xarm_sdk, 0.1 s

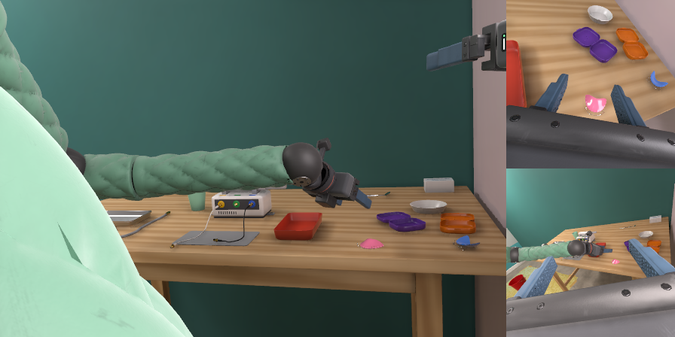R 735 120 376, 5 100 -7, 99 -6 -9, 110. L 784 563 106, 74 40 -54, 48 -88 1, 66. Camera 295 -363 349, 27 95 -14, 96 -28 -8
right.set_servo_cartesian([734.8, 119.5, 376.3, -128.3, -83.3, 35.2])
right.set_gripper_position(850)
left.set_servo_cartesian([783.8, 562.5, 106.4, 179.0, -57.0, 29.6])
left.set_gripper_position(513)

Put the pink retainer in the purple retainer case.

right.set_servo_cartesian([734.6, 119.4, 376.4, -128.1, -83.4, 35.1])
left.set_servo_cartesian([798.2, 559.1, 95.6, 179.8, -47.6, 27.9])
